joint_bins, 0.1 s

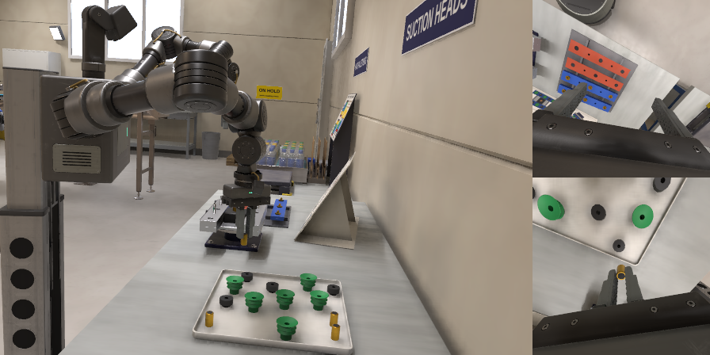R joints 111 45 -118 116 -72 7 47, 470 -320 114, 0 -1 -100, -92 -38 0, 14. L joints -26 138 30 104 -72 39 134, 463 432 326, 0 0 -100, 0 100 0, 110. Torso joints 700. Base. Camera 328 -1397 450, 17 97 -18, 98 -16 7

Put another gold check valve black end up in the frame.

129 115 132 124 128 133 136 0 128 128 128 128 128 128 128 255 127 128 128 128
